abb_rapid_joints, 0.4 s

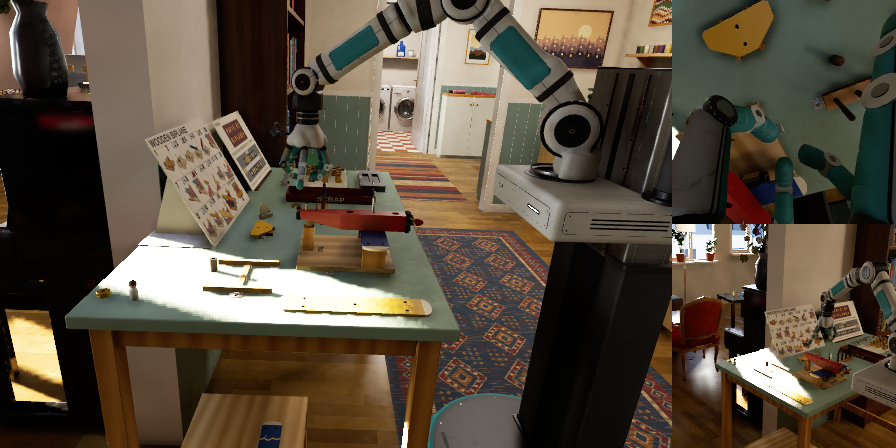R joints 20 38 85 0 57 148, 634 -207 148, 0 0 -100, -98 -22 0, 28, tips 0 -22 132, 111 -36 131, 13 18 133, -13 17 132, -112 -36 129. Torso joints 709. Base. Camera 585 996 455, -3 -94 -34, -100 2 4
MoveAbsJ [19.8,37.9,85.4,0.1,56.5,147.5], vmax, fine, tool0;
g_MoveTo 27.7;
Set_thumb [0.0,-22.0,132.3];
Set_index [111.0,-36.3,130.9];
Set_middle [12.9,17.8,132.8];
Set_ring [-12.6,17.5,132.4];
Set_little [-112.3,-36.4,128.9];
Set_torso [709.1];
Set_base [0.0,0.0,0.0];

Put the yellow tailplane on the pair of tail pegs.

MoveAbsJ [19.8,37.8,85.5,0.0,56.5,147.6], vmax, fine, tool0;
g_MoveTo 28.1;
Set_index [113.1,-36.9,128.8];
Set_middle [12.6,17.9,132.0];
Set_ring [-13.0,17.3,132.1];
Set_little [-112.4,-36.5,128.9];
Set_base [18.5,-37.2,0.1];
